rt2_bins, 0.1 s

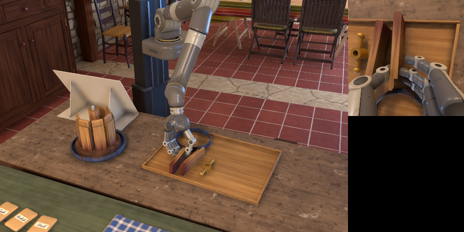R 479 -360 40, 26 -22 -94, -92 -34 -18, 12, tips 0 -42 175, 30 4 174, 0 -7 167, -30 4 174. Base. Camera 1410 -1296 957, -62 61 -49, 71 71 -2

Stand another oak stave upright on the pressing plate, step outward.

0 128 128 130 128 128 128 255 128 123 130 128 128 128 128 129 129 128 128 128 128 128 128
